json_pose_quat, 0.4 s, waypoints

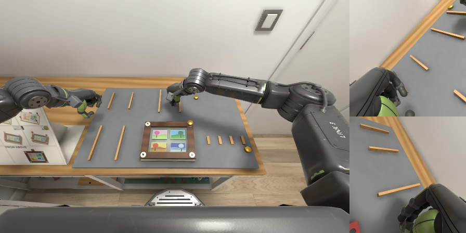R 527 1 82, 0 -1 -100, 78 62 0, 0, tips 15 42 124, 24 50 125, 6 51 125, -10 40 66, -21 39 59. L 439 326 135, -1 0 -100, -97 25 1, 14, tips 17 -26 106, 17 -67 108, 6 -44 74, -10 -40 66, -21 -39 60. Base. Head 0 54. Camera 96 1 570, 59 0 -81, 0 -100 0
{"right": {"position": [0.527, 0.001, 0.082], "rotation": [0.000, 0.436, 0.900, -0.003], "gripper": 0.000, "thumb": [0.015, 0.042, 0.124], "index": [0.024, 0.050, 0.125], "middle": [0.006, 0.051, 0.125], "ring": [-0.010, 0.040, 0.066], "little": [-0.021, 0.039, 0.059]}, "left": {"position": [0.439, 0.326, 0.135], "rotation": [0.003, 0.611, -0.792, -0.001], "gripper": 0.014, "thumb": [0.017, -0.026, 0.106], "index": [0.017, -0.067, 0.108], "middle": [0.006, -0.044, 0.074], "ring": [-0.010, -0.040, 0.066], "little": [-0.021, -0.039, 0.060]}, "base": [0.000, 0.000, 0.000], "head": [-0.003, 0.942]}

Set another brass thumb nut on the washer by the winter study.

{"right": {"position": [0.627, -0.121, 0.058], "rotation": [-0.003, 0.392, 0.920, -0.003], "gripper": 0.035, "thumb": [0.015, 0.022, 0.124], "index": [0.024, 0.072, 0.125], "middle": [0.006, 0.072, 0.125], "ring": [-0.010, 0.040, 0.067], "little": [-0.021, 0.039, 0.060]}, "head": [0.000, 0.941]}
